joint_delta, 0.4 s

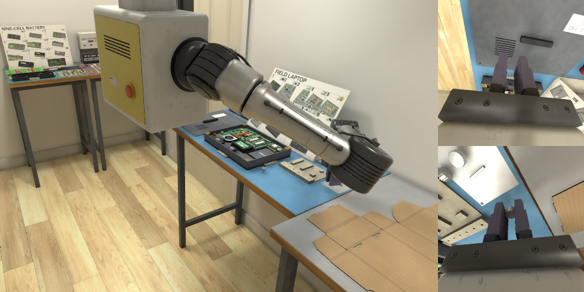R joints 45 56 -64 102 64 -82 69, 469 -332 48, 0 0 -100, -45 -89 0, 14. L joints 96 68 -122 111 83 -65 -51, 439 392 125, 0 0 -100, 100 -8 0, 15. Torso joints 377. Base. Camera -433 -840 624, 57 70 -44, 79 -62 3

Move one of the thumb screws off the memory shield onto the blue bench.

R451501553528480477870486 B500500500
